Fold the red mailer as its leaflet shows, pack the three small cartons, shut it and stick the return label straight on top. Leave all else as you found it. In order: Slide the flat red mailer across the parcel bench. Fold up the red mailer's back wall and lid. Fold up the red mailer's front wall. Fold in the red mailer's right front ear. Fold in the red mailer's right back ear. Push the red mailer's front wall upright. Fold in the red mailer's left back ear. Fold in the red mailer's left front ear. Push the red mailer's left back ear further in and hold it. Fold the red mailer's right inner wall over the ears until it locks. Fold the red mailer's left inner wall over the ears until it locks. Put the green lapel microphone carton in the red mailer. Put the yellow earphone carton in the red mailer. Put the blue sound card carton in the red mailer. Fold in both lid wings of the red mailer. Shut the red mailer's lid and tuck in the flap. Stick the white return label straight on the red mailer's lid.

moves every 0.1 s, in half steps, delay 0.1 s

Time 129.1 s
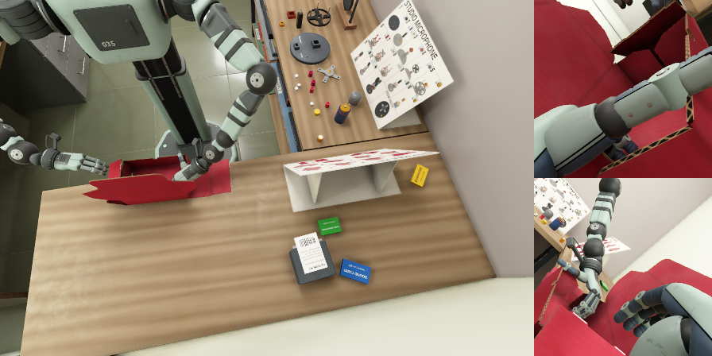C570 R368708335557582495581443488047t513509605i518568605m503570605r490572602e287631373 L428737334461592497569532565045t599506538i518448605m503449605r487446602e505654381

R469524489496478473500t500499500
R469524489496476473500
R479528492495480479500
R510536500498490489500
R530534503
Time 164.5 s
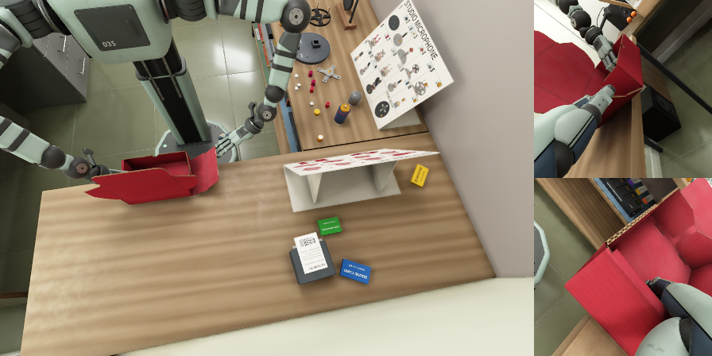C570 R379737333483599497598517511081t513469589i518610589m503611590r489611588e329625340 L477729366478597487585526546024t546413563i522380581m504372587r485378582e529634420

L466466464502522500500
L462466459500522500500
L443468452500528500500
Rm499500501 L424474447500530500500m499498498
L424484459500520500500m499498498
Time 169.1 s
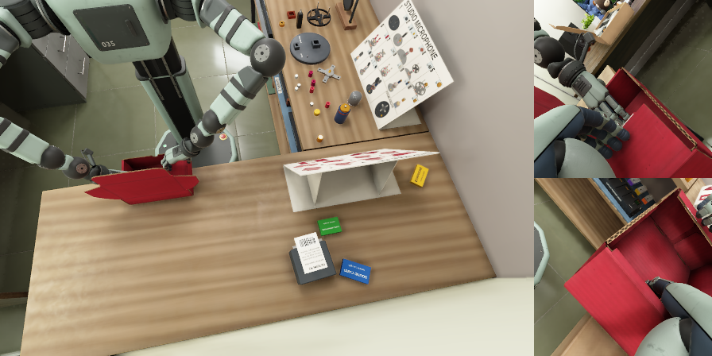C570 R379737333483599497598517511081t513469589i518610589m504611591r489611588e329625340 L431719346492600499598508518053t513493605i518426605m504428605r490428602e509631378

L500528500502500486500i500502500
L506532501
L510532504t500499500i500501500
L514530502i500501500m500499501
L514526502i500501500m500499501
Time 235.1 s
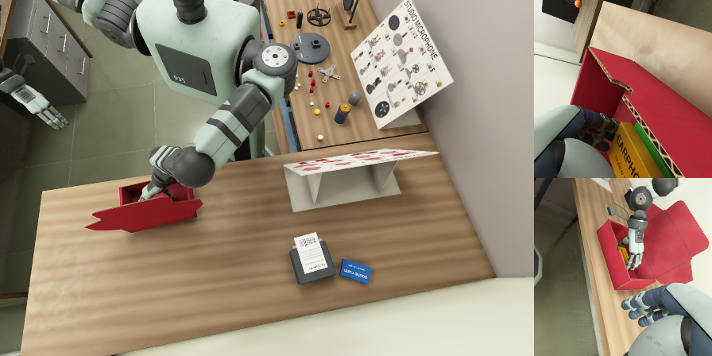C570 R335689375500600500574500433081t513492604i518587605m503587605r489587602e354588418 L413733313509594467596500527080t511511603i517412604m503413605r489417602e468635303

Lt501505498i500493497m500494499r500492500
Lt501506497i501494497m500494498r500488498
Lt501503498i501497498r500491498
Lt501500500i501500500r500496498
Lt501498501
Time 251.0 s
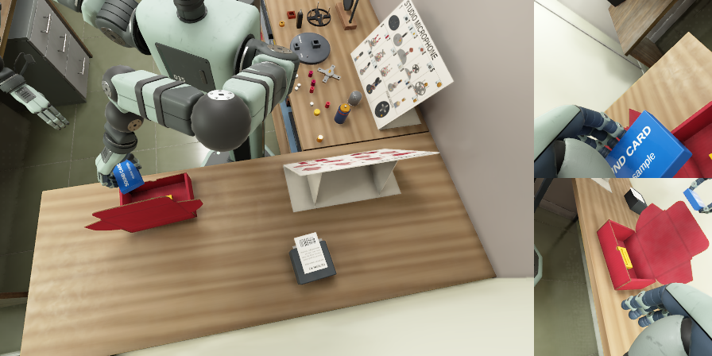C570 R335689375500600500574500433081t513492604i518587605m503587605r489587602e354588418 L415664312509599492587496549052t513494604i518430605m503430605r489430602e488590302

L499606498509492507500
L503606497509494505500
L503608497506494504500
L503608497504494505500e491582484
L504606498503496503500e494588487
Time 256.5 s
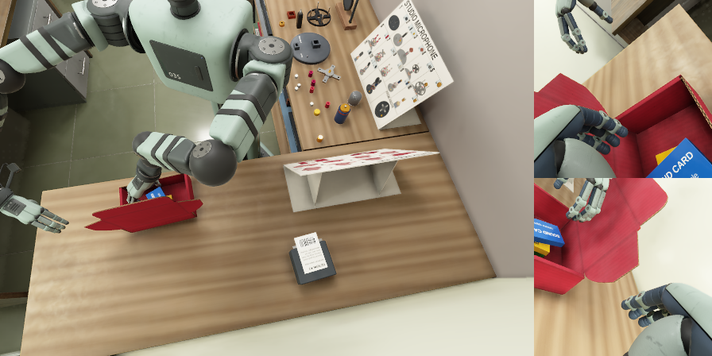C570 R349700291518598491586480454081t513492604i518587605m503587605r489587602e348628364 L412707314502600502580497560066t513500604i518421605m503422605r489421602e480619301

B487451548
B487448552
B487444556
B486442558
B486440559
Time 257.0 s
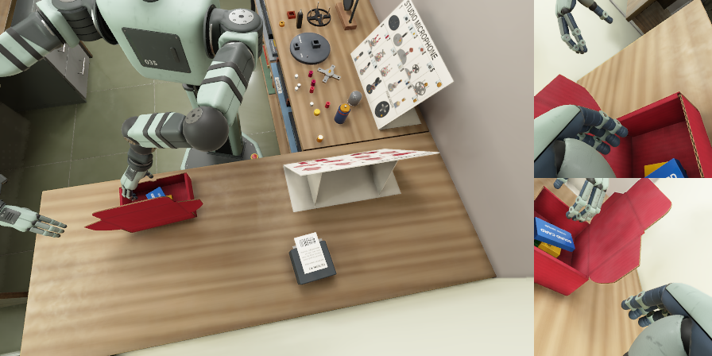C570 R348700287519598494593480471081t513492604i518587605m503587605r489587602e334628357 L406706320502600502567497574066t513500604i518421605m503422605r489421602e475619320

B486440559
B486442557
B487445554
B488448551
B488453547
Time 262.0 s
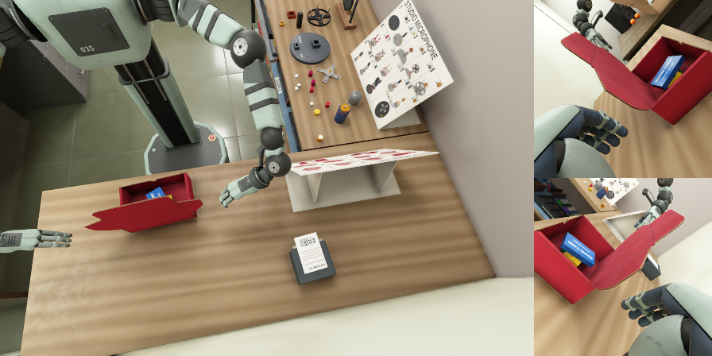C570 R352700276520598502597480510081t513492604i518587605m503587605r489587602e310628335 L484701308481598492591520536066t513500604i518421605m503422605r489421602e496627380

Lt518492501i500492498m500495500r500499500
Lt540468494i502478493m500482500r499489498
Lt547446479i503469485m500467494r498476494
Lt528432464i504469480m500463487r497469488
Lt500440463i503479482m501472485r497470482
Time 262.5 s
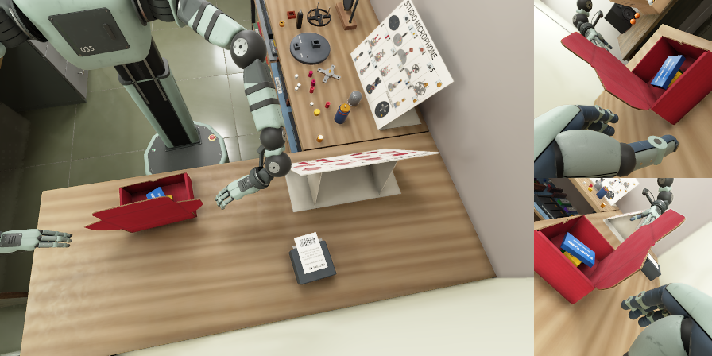C570 R353700276520598502597480510081t513492604i518587605m503587605r489587602e310628335 L484702308481598492591520536055t559464595i520396596m503397603r488404599e496627380

Lt485462476r498481486
Li501495495m500491492r499490491
Lt490494498m500494494r499496496
Rt501501500 L499498504t494497499
Rt520511502i500508497m500505500r500501500 Lr500499499
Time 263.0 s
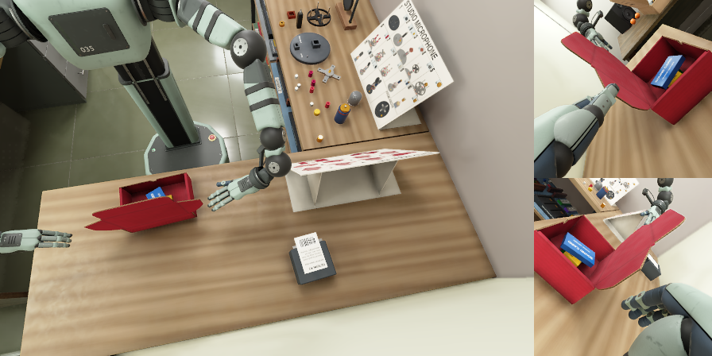C570 R353700276520598502597480510081t513492604i518587605m503587605r489587602e310628335 L484701308481598492591520536026t549414564i523379581m504372587r485379582e496627380

Rt543537495i502516492m500516497r500509498
Rt549560479i504529481m500529490r498519493
Rt527574463i504526480m501533483r497524488
Rt495564463i503518485m501522487r497524484
Rt480541476i501506494m500511491
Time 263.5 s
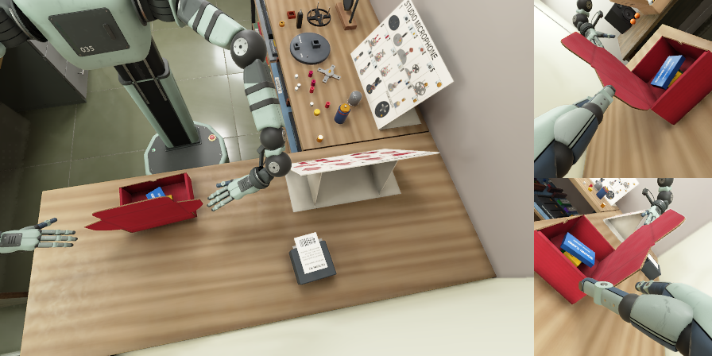C570 R353700276520598502597480510046t568558579i522615588m503620593r487609593e310628335 L484701308481598492591520536025t546413563i523379581m504371586r485378582e496627380

Ri500503497m500504496r499508492
Rt492506497i500502497m500503497r499504496
R507500506t496502500 L494500501
R525506508t498501500 L474504496
R539510509i500502497m500502499r500500499 L459510490500500502500
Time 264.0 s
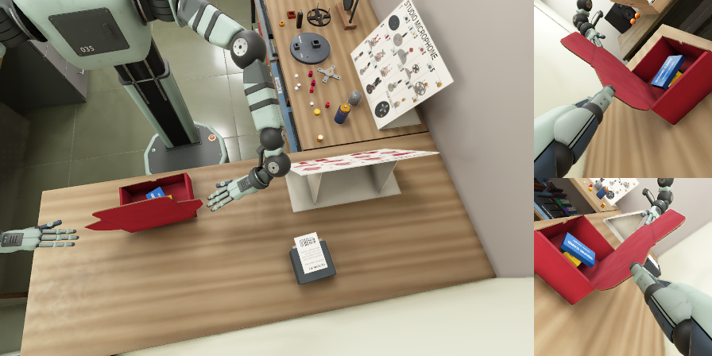C570 R355701276520598502597479510023t547587563i522619584m504627587r485622582e311628334 L482702308481598492591520536025t546413563i523379581m504371586r485378582e496627380

R543512508r500501498 L456512486
R539510507 L462510487
R521504505r500501499 L479504495
Rt501500500m500501499
Rm500501498
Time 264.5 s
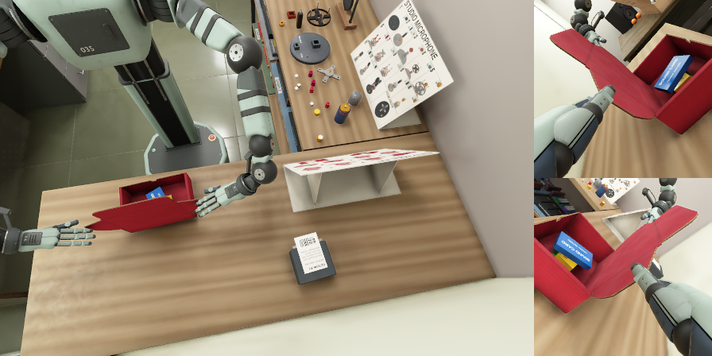C570 R363704277520598503597480510024t546587563i522619584m504629586r485621583e314628333 L474705305480598492591521536025t546413563i523379581m504371586r485378582e494628378

Rr500502498
Rt499501500
Rm500501498
Rt501500500m500501498 L497498503
R501498504t501500500 L495496505
hold
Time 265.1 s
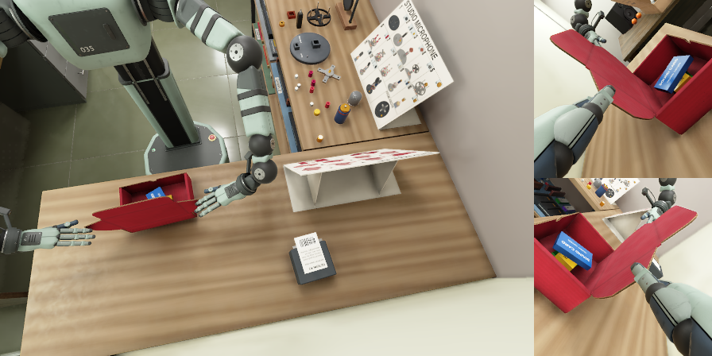C570 R363703277520598502597480510023t547587562i522619584m504627588r485622582e314628333 L474704305480598492591521536025t546413563i523379581m504371586r485378582e494628378

Rt501500500
Rt499500500
hold
R507500504t499500500 L492502500
R517504506t501500500 L480508497
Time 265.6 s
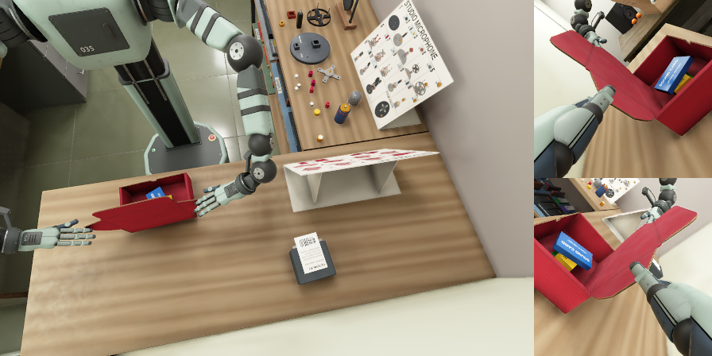C570 R363703277520598502597480510024t548587562i522619584m504627588r485622582e314628333 L474704305480598492591521537025t546413563i523379581m504371586r485378582e494628378

R533510508t500501500 L467512492
R545512509t498501500 L456512488
R549512509t499500500 L452512485
R545512510 L456510486
R529508509 L471506493
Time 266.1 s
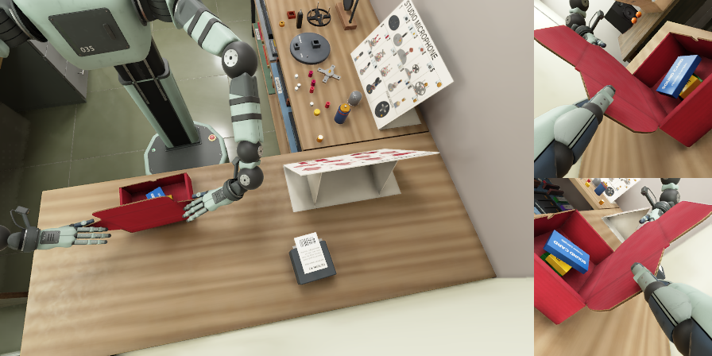C570 R373707279520598503597480510023t546587562i522619583m504627588r485622582e319629332 L464708301480598493591521536025t546413563i523379581m504371586r485378582e491630375

R511502505 L488500499
Rt499500500
R499496504
Rt500501500
R499498504498502500500 L499498504500498500500
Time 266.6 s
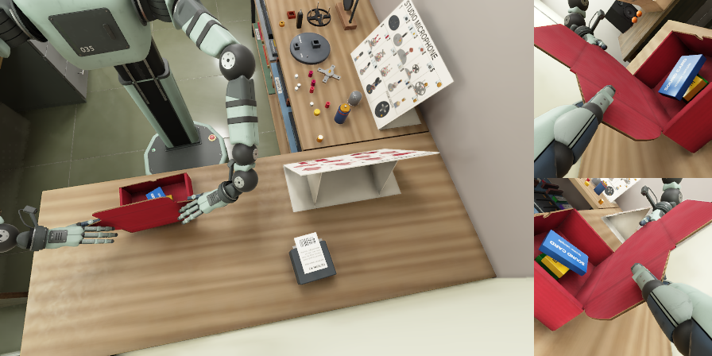C570 R376707279520598502597480510023t546587562i522619583m504627588r485622582e321630332 L461708300480598492591521536025t546413563i523379581m504371586r485378582e489631373

R496498507500512500500 L498500508500488500500
R494498515500526500500 L498498516500474500500i500499499e532498532
R493496521500534500500 L499496522500466500500
R490496524500536500500 L498496526500464500500i500501500
R495498523498536500500i501502497 L496496524500464500500i500501500
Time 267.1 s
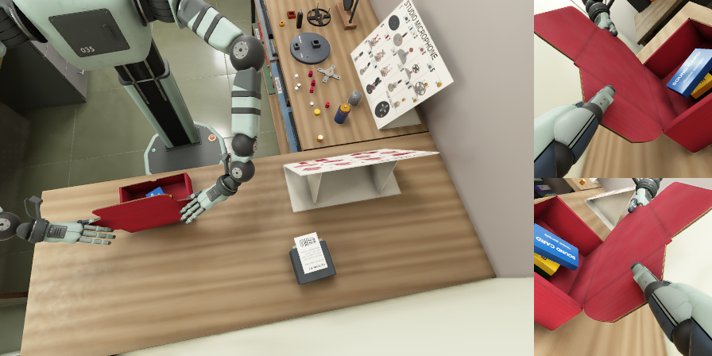C570 R375707282520598498597480490023t547587562i522619583m504627588r485622582e315624333 L461708303482598489582521554026t546413563i523378580m504371586r485378582e496630380

R496500524500536500500 L493498523500464500500i500500499
R496498524500536500500i500501498e468484515 L491498522498464500500i500500501
R498498526500536500500e470490514 L489498522498464500500t499499500i500499500
R500498527500536500500t499500501i500502497 L488498524500464500500t499499499i500501501
R502498525500536500500t498500501 L486500523500464500500t499499499i500502502
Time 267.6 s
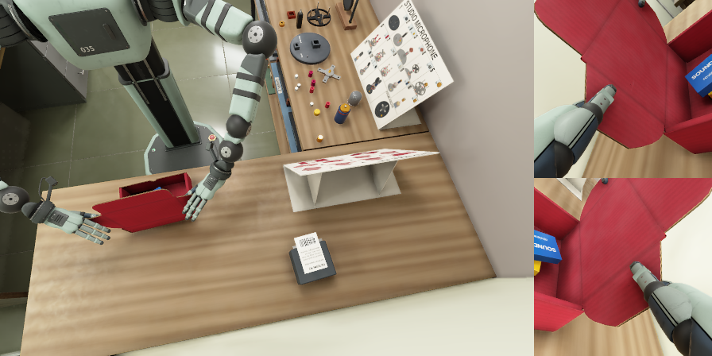C570 R374707288519598492588480458023t548587562i522618584m504627588r485622582e306618337 L459708309487598483559521578026t548413563i522379581m504371586r485378582e503628390

R506498526498536500500i501503496 L483500521500464500500
R508498527500536502500t497501500i501503495 L481498520500464500500i501500500
R508498527500536502500t496502499i501503495 L481500520500464500500t497499500e500514502
R511498525498536501500i501502495 L479500518500464498500t497498500
R514498526500536500500i502502495 L476500517500464498500t496498499i501500499
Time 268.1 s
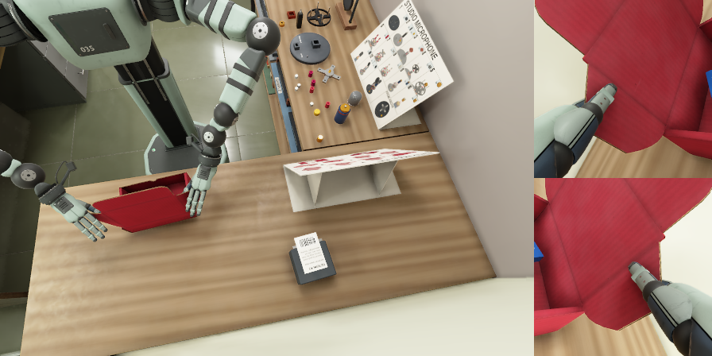C570 R374707294515598486569480430025t548586563i522620582m504627588r485622582e302616339 L456708314493598480528521594025t549414563i522380582m504371586r485378582e506630395

R519500525500536500500t496502499i501499498 L470500514500464498500
R519500523500536502500t496502499i502500497 L468502513500464498500t495498499
R521500523500536502500 L468502513502464499500t496498500i501501501
R523502524500536502500i501501499e554510478 L469502511502466499500i501500501
R525502524500536502500t498501500e565520476 L465502510502466499500e456524442
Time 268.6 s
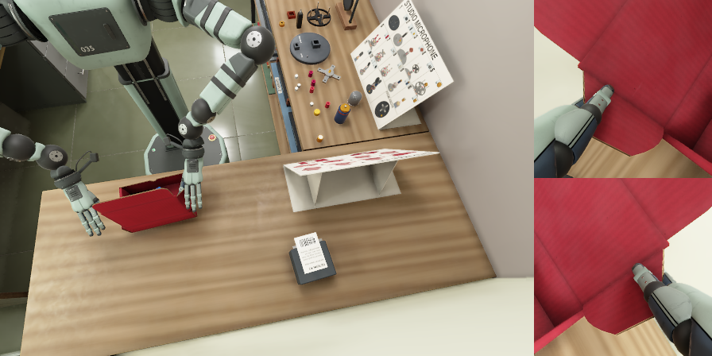C570 R378707300509598482541479411023t545588562i523621578m504627588r485622582e309616336 L449708318500598479494521598023t545412562i522380581m504371586r485378582e502631389

R535502527500532502500t501500500i501500501e582528474 L455504508502468499500t500500501i501501501e437532428
R547504529499528504500t502499500 L445506508500470498500i501500500e410534411
R542502524499522504500i501500502 L452504503501478496500e410526421
R525500516t501499501i502500502 L471502501t502501500i502499499e445512456
Ri504499502 Lt501500500
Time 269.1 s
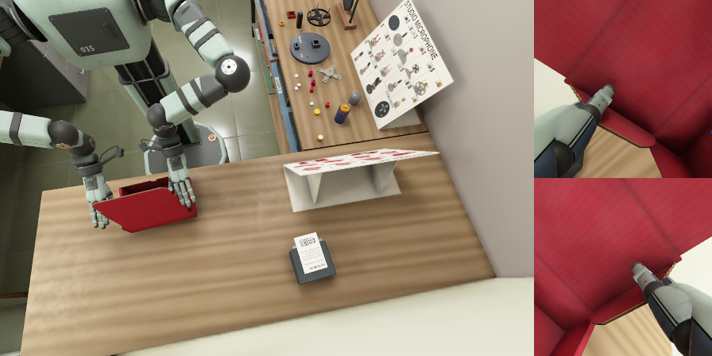C570 R386707305504598479516479404025t547587562i517622578m504627588r485622582e329623330 L439708319505598479469521593024t547413562i516380581m504371586r485378582e486638371

Rt499500501i507498503 Lt499500500i509499500
Rt499500500i508499503 Li510499500
R507502506501496502500i509499502 Lt498500501i511500500
Rt499501500i510498503 Lt495498501i512501501
Ri510497504 L491502502503504497500t497499501i512503503
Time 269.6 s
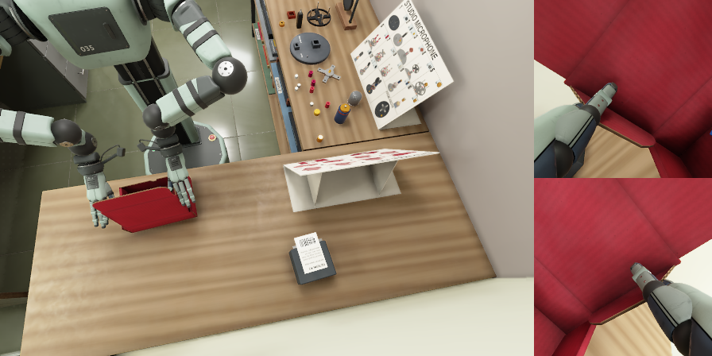C570 R387707306505598479515478404025t547587563i517623579m504627588r485622582e330624330 L439708319506598479468522592026t549414563i517378580m504371586r485378582e484638370

R504516517501496504500i510496504 L487514513t497499500i510501501
R500532535499496504500i511497503 L483528529501504496500i510503503
R498544543497496503500i512497503 L481544539497504495500t498499500i511501500
R497552538493496504500 L484550535496504493500i511504503
R499556531489496504500i512498501 L485554529494506492500i512501499e483538502
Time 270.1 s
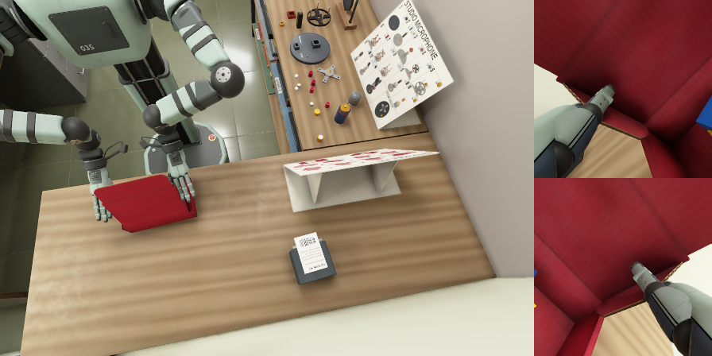C570 R385712311506597475514474404024t547587562i518620582m504628588r485622582e333629330 L438713325506596474468527591025t547413563i518379582m504371586r485378582e482643370

R502558527487496501500i512498501e518578510 L484558523490506491500i512501498e482526498
R502558525485496501500i513498500m500502497e509580516 L487558522488504491500i513501498e469516484
R501556523483496502500i513498500e513562515 L487556520488504491500i513501498e453508475
R501556521485496503500i514498499e530540513 L488556516488504491500t498499500i513502498e443510472
R502556519485496503500t497501500i513499498e547528511 L491556512490504491500i513505501e438516475
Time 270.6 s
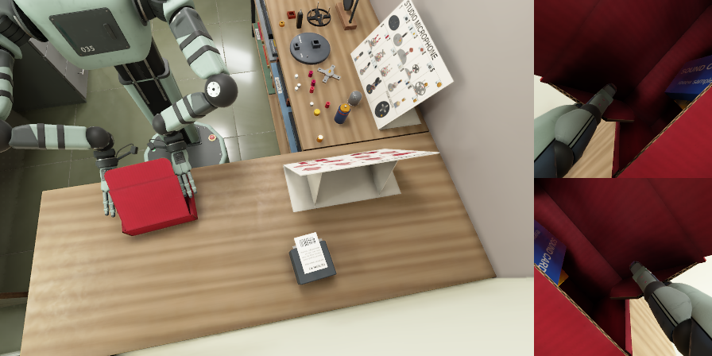C570 R384726316508592461514460409024t549587562i522618584m504627588r485622582e335648333 L436727330511591461469540586025t548413563i521379581m504371586r485378582e476651369

R503538513489496502500t496501500i511499497m500502497 L492538506494504492500t496499500i513503499
R504518509i510500496 L493516503i512499495
Ri510501495 L493502503i511496493
Rt494502502i510502493 Li510496493
Rt492502502i509503494 Lt496500501i509499498
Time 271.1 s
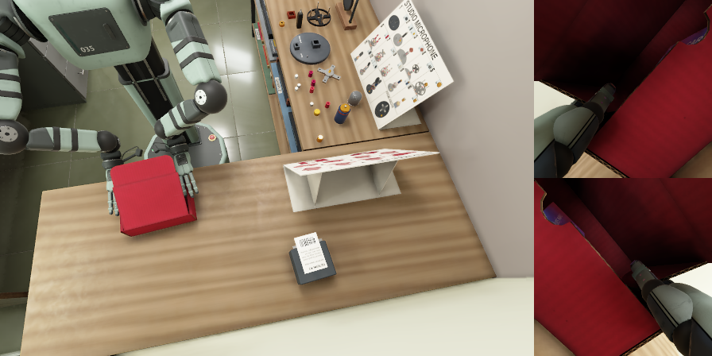C570 R384733317509589456513455412022t549587561i524616584m504627588r485622582e340653335 L436734331513589456470545584025t548413562i524380579m504371586r485378582e469654366

Rt493502502i509503494m500502498 Li509500500
Rt493501503i509505494m500502497 Lt495499501
Ri509505493 Li508501501
Rt493501503i508505493 Li508502502
R500498502t492501503m501502497 L499502504i507502502
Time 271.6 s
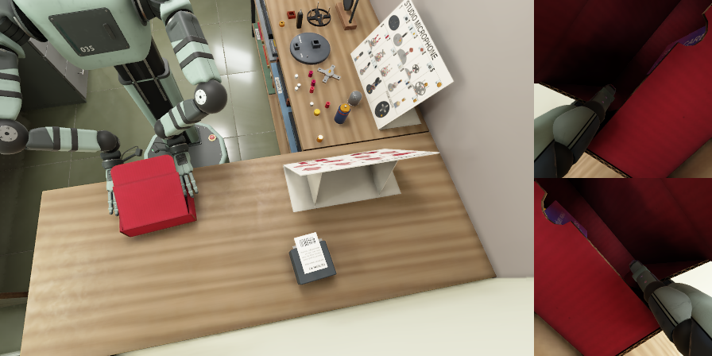C570 R384733318509589456513455412023t549587562i524618582m503627588r485622582e340652335 L436734331513589456470546584026t547413562i524378578m504371586r485378582e469654366

R490498500i508504495 L509500506
R484498496t491502502i507505494m501503496 L515498506i507502502
R482496496i506504496m500502497 L517498506t495498500i505502503
R486496497t492502501i504504496 L513498505t498499500i502502503
Ri502503497 Lt498499500i499502503
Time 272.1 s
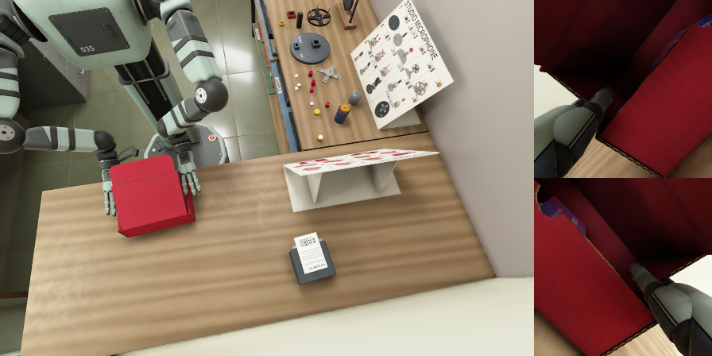C570 R381732317509589456515455412024t548586563i529620581m504627588r485622582e340650334 L439733332513589457472545584025t545413563i531379579m504371586r485378582e470652366

R494500501i500503496 Lt496498500i497502503
Rt492503500i499504496 Lt496498500i497501501
Rt492503500 L503502503500500500500t496498500i496501501
Ri498504496 Lt496499500i496501501
Rt494502500i498502497 Lt495498500i498501502 B494500500
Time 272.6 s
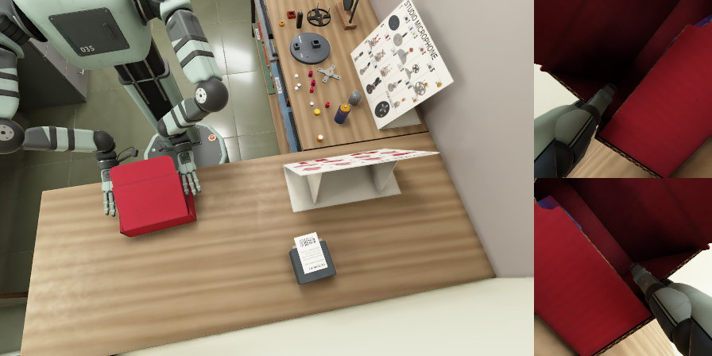C570 R380732317507589456516455412025t545587563i528623579m504627589r485622582e340650334 L440733332514589457473546585024t546412562i527380581m504371586r485378582e470652366

Lt498499500i496500500 B481500500
Ri498500500 Lt498499500i497499500 B470500499
Rt494502499i498500500 B468500499
Rt495502499i498500500 Lt499500501 B478500500
Rt497501499i499499500 Lt498500501i499500499
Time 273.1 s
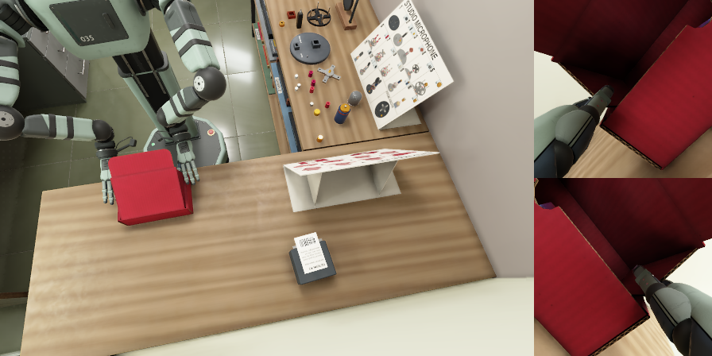C570 R377732329508589455515454412023t542589563i523622580m504627589r485622582e336650344 L437733344514589456473546585024t545412562i523379581m504371586r485378582e468652376

Rt499500500 Li500499498
Rt501500500i500502496 L504506484t499500500
Rt499500500i501503495 Li500499499
Rt501500500i501503494
Rt501499500i501502495
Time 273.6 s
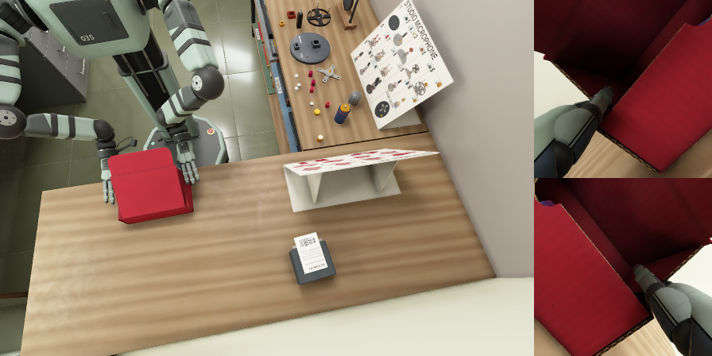C570 R377733327508589456516455412022t543589562i522621582m504627589r485622582e337650346 L437734343514589457473545585024t545412563i523380582m504371586r485378582e466651377

Rt502499500i501499499 Lt501500500i500498498
Ri501501495 Lt502500500
Rt502499500i501499498
Ri501501496
Ri501502495
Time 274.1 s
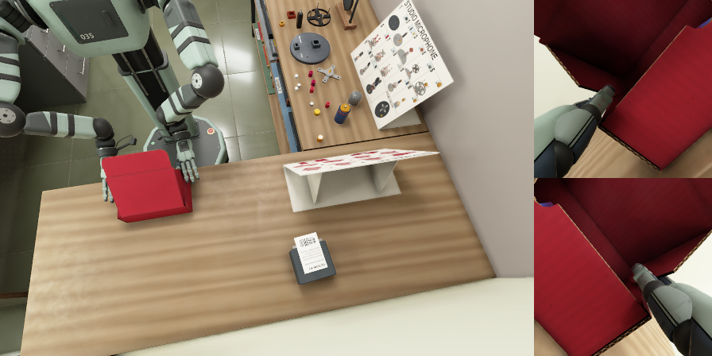C570 R377732328508589455515455412024t546587562i522620579m504627588r485622582e337650346 L437733344514589457473545585025t546413563i523379581m504371586r485378582e467651377

R499498504i501502496
hold
hold
Ri500499504
Ri499499505
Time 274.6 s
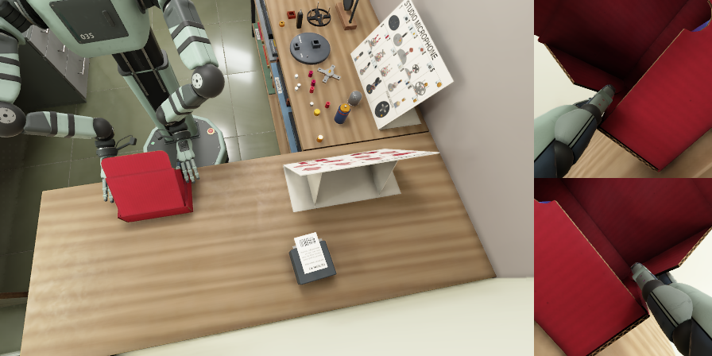C570 R377732329508589455515455412025t546587562i523622575m504627588r485622582e337650346 L437733344514589457473545585025t547413563i523379581m504371586r485378582e467651378

hold
Ri500498503 Le501484494
Le504476493
Ri500499501 Le502476492
Le500478492
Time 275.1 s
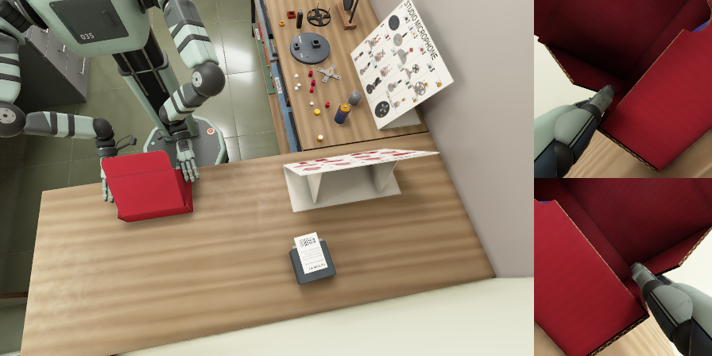C570 R377732329508589455515455412024t546587562i523620581m504627588r485622582e337650346 L437733344514589457472546585025t547413563i523379581m504371586r485378582e468649377

hold
Le497484493
hold
Le496486493
hold
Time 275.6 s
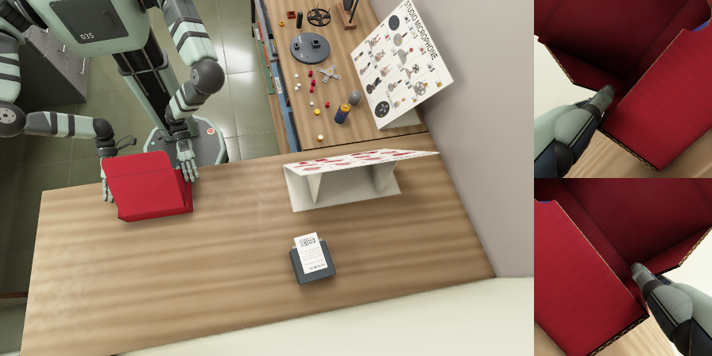C570 R377732329508589455515455412024t546587562i522620581m504627588r485622582e337650346 L437733344514589457473545585025t547413563i523379581m504371586r485378582e468645376

Le493492494
hold
Le489496493
hold
hold
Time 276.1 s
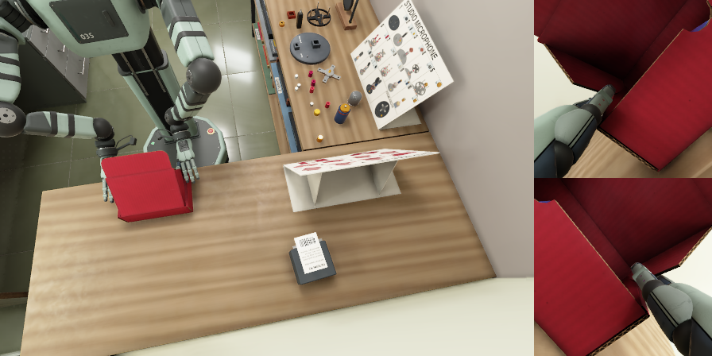C570 R377732329508589455515455412024t546587562i522620581m504627588r485622582e337650346 L437733344514589457473545585025t547413563i523379581m504371586r485378582e466643374

Re497484495
Re494476492 Le494504499
Rm500502497e496476493
Re499478494
hold
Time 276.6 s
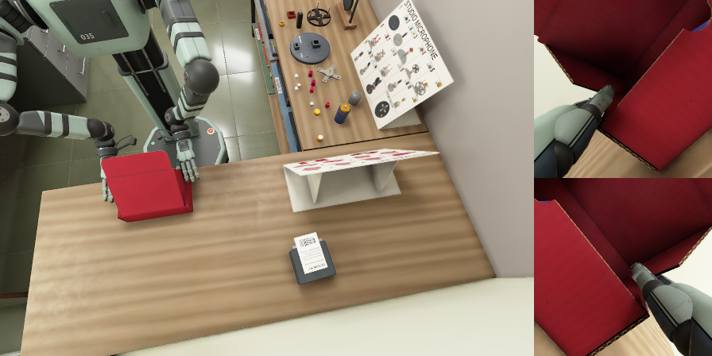C570 R377732329508589455515455412024t546587562i522620581m504627588r485622582e335645345 L437733344514589457472545585025t547413563i523379581m504371586r485378582e464643374

Re503482497
hold
Re505486497
hold
Re509490498
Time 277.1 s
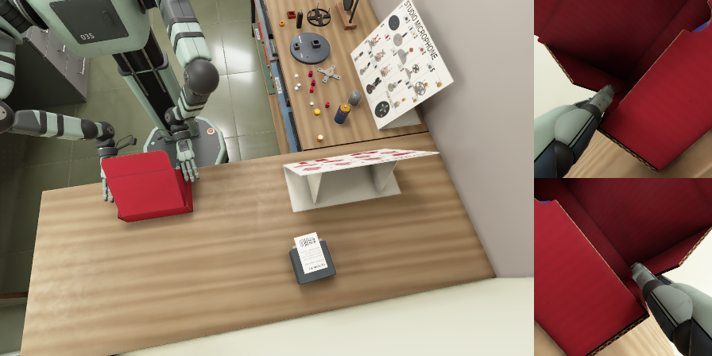C570 R377732329507589455516455412024t546587562i522620581m504627588r485622582e336643344 L437733344514589457472545585025t547413563i523379581m504371586r485378582e464643374

hold
hold
Re510502500
hold
Re512508503 L500498502
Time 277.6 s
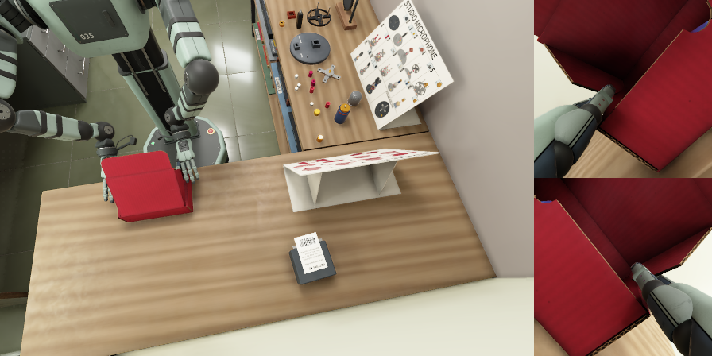C570 R377732329507589455516455412024t546587562i522620581m504627588r485622582e338641344 L437733344514589457472545585025t547413563i523379581m504371586r485378582e464643374

hold
Re509514504
Re511516505
Re511520507
R482494514 L522492509
